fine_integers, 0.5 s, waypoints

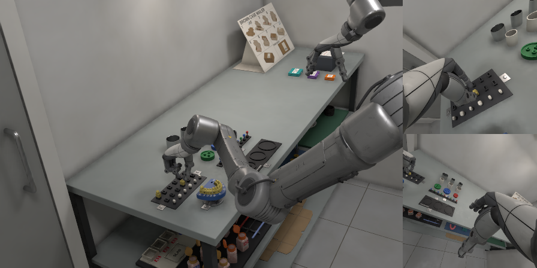R 515 -249 308, 0 0 -100, 100 0 0, 104, tips 9 -10 133, 25 112 135, 7 113 135, -11 113 131. L 772 184 46, 0 0 -100, -98 -21 0, 6, tips 16 -35 134, 17 -66 136, 7 -47 80, -11 -43 72. Base. Camera -137 938 843, 64 -60 -48, -72 -69 -8
51505,-24940,30794,-22199,-22209,17,10370,876,-997,13307,2489,11224,13492,652,11268,13535,-1137,11307,13135,77225,18442,4612,24432,-19687,34,577,1590,-3468,13450,1704,-6649,13569,690,-4681,8000,-1069,-4349,7150,0,0,0

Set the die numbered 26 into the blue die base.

51501,-24943,30796,-22203,-22213,35,10370,877,-993,13308,2491,11221,13493,655,11266,13535,-1140,11305,13136,77228,18438,3085,24436,-19677,40,582,1617,-3510,13415,1696,-6660,13572,685,-4678,8064,-1068,-4345,7210,-1,5,1
